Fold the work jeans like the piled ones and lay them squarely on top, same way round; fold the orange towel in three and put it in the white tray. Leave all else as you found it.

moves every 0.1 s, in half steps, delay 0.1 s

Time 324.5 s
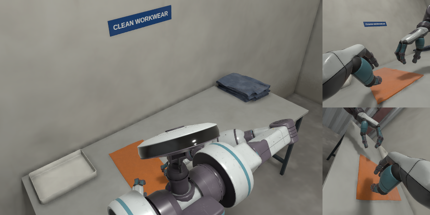C536 R505825527471593523405475479039t522529653i530587655m506588655e646732504 L465821493516562577519574436039t521472654i530413654m506412655e381788355

R500502500497512499500 L511486503505530502500
R501502502496512497500e502502499 L513486502505530504500
R501502502496512497500 L513488502502530504500
R499500503496512500500 L512488500502530504500
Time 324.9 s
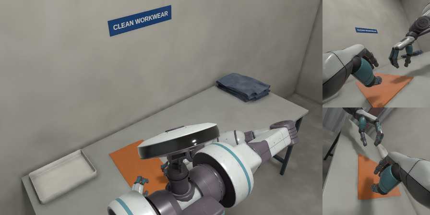C536 R506826527474594523404476489039t522529653i530588655m506588655e646733503 L469818494532559574502577437039t521472654i530413654m506412655e376782355

R500502500496514500500 L512486500500530504500e478470514
R501502502496516497500 L513490500497530506500
R501502502496516497500 L513492500495530507500
R502504504495516498500 L512496498491530509500
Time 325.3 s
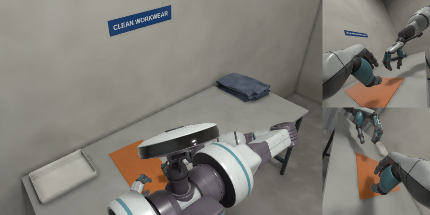C536 R506826527477595522403477500039t522529653i530588655m506588655e647736501 L472816494544562565485577437039t521472654i530413654m506412655e372777359

R499502503495516498500 L511496499490528510500
R499502503495518498500 L509498500489526513500e494492515
R501504502495518498500 L506502499486524512500e507510505
R501502502495518498500 L506502499484522513500e507514510
